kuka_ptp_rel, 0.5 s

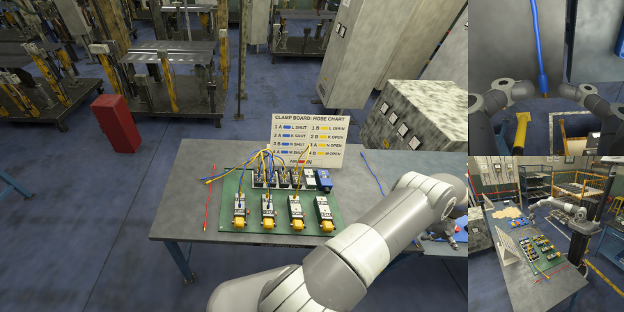R joints 68 75 -20 51 1 66 8, 207 -713 24, -6 -1 -100, -35 -93 3, 28, tips 0 -27 158, 30 125 157, 0 25 160, -30 125 157. Torso joints 893. Base. Head -13 45. Camera 19 138 904, 69 -16 -71, -22 -97 0

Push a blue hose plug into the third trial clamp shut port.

PTP_REL {A1 0.10, A2 1.98, A3 -0.45, A4 -0.76, A5 1.25, A6 -0.87, A7 3.51}
GRIP(27.9)
